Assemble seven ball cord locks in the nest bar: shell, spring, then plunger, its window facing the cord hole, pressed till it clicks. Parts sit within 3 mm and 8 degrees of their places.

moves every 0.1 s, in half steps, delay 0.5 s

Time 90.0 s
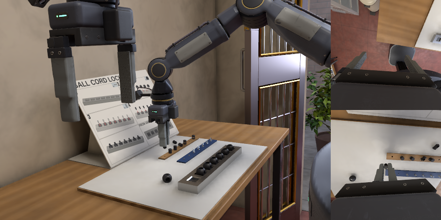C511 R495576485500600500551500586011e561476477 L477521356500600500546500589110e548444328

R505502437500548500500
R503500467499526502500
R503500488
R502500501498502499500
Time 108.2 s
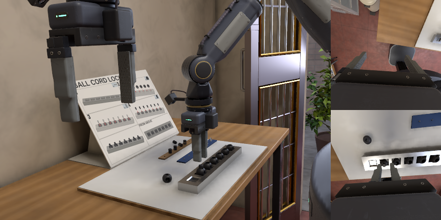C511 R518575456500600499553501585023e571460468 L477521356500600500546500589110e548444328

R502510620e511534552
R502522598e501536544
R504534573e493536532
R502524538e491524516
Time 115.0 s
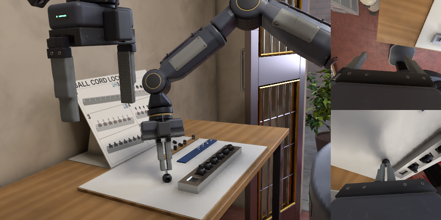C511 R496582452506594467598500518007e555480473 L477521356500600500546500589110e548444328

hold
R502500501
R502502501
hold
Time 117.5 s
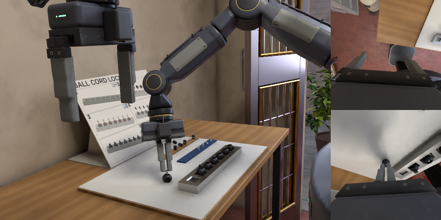C511 R496582452506594466598500518007e556480473 L477521356500600500546500589110e548444328

R502482501536500506500
R502488501524500504500
hold
hold
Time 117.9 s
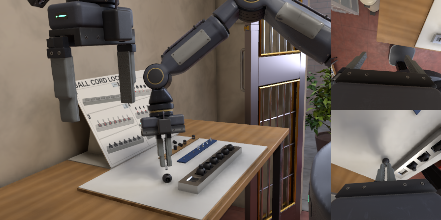C511 R496578452503598483598500518007e557473465 L477521356500600500546500589110e548444328

hold
R503510497487500499500
R504522495476500496500
R503528497472500495500
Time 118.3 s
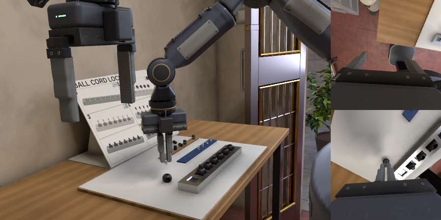C511 R496575452500600500598500518007e557468455 L477521356500600500546500589110e548444328

R503524497474498496500
R503514499483500499500
R503508499494500500500
R502504496
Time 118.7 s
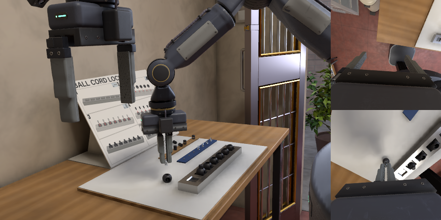C511 R496578452502600492598500518007e556470460 L477521356500600500546500589110e548444328

R501502498
R502502501504500502500
R504502502507500503500
R504502502516500504500
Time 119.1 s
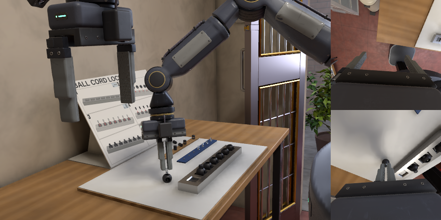C511 R496581452504598480598500518007e555475466 L477521356500600500546500589110e548444328

R502502501524500504500
R502500496524500504500
R503502497520500504500
R502502501512500503500
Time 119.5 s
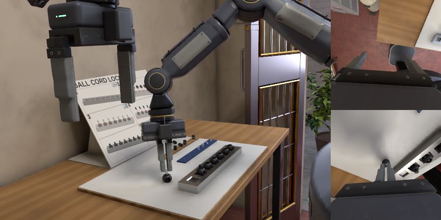C511 R496582451503598482598500518007e555475465 L477521356500600500546500589110e548444328

R502502501
R502504501502500501500
R502504501
R502504501
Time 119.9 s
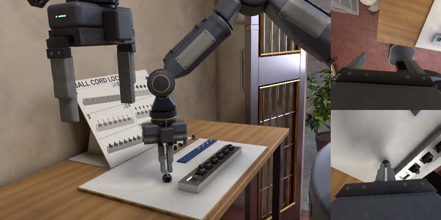C511 R496583451500600498598500518007e554472456 L477521356500600500546500589110e548444328

hold
hold
hold
hold
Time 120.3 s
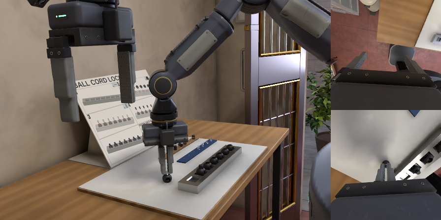C511 R496583451500600500598500518007e554472455 L477521356500600500546500589110e548444328

hold
hold
hold
hold
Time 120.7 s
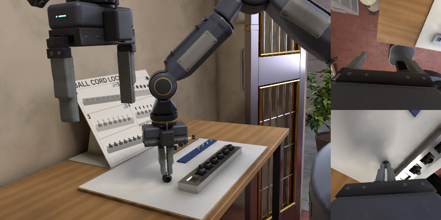C511 R496584451500600500598500518007e554472454 L477521356500600500546500589110e548444328

hold
hold
hold
hold
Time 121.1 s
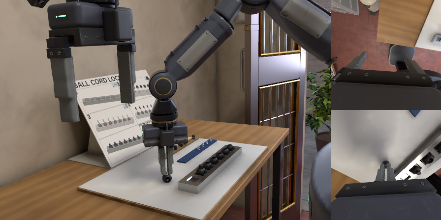C511 R496584451500600500598500518007e554472454 L477521356500600500546500589110e548444328

R504502500
R503502497
hold
R503502497
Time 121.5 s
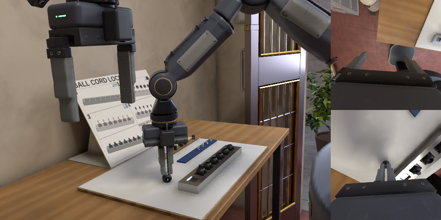C511 R496584451500600500598500518007e554472454 L477521356500600500546500589110e548444328

R503502497
R503502497496500498500
R503502499493500497500
hold
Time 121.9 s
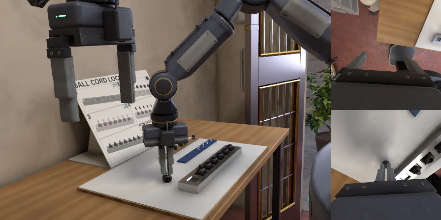C511 R496584451500600500598500518007e554472454 L477521356500600500546500589110e548444328

hold
R503500497
R505496498
R504494500
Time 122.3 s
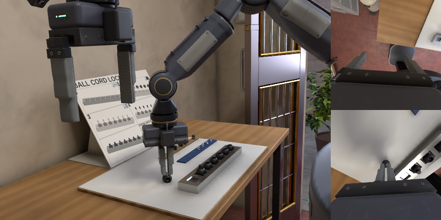C511 R496584450501600498598500518007e554472455 L477521356500600500546500589110e548444328

R502492501502500501500
R502490501504500502500
R502488501506500502500
R501482503
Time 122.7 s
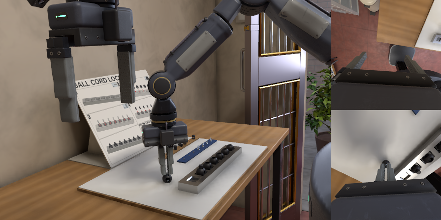C511 R496583450501600497598500518007e554472456 L477521356500600500546500589110e548444328

R500474504
R501470509
R501470509
R502482505
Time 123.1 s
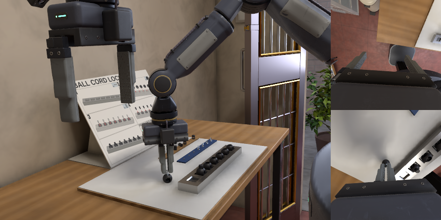C511 R496582450500600499598500518007e555471455 L477521356500600500546500589110e548444328

R501492503
hold
hold
R503502499512502503500
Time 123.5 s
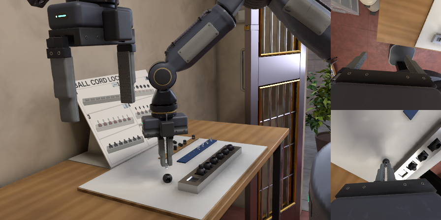C511 R496576452500600500598500518007e557468455 L477521356500600500546500589110e548444328

R504504495526502504500
R506508492543500507500
R503510493556500510500e488502374
R503510493563500511500
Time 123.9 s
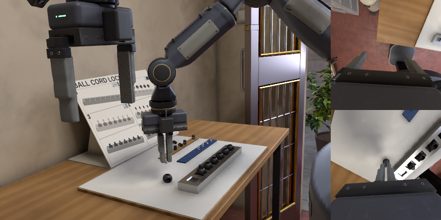C511 R496576452500600500598500518007e557468455 L477521356500600500546500589110e548444328

R503506493563500511500
R503502493564498512500
R505500493562500513500
R505506493550500510500
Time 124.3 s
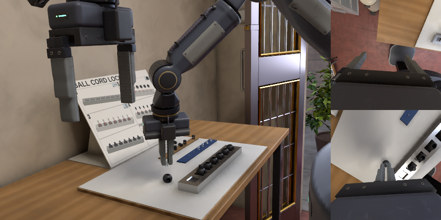C511 R496577451495596527598500518007e555466437 L477521356500600500546500589110e548444328

R504512495538500507500
R502510501520500504500
hold
hold
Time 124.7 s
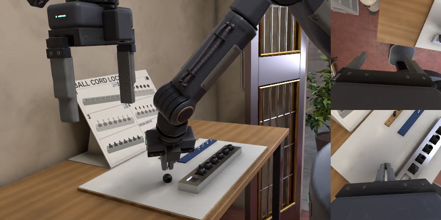C511 R497578449488575566598500518007e555476406 L477521356500600500546500589110e548444328

hold
hold
hold
R503480499
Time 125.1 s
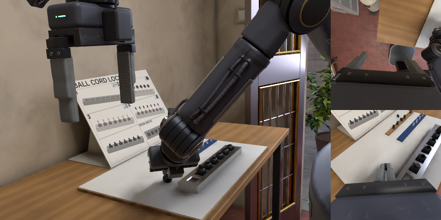C511 R497580449486562577598500517007e556485395 L477521356500600500546500589110e548444328

R504462500500498500500
R513460505492490499500
R524474510481482494500
R539486516466470488500
R548496520457460484500
R555500523454456481500
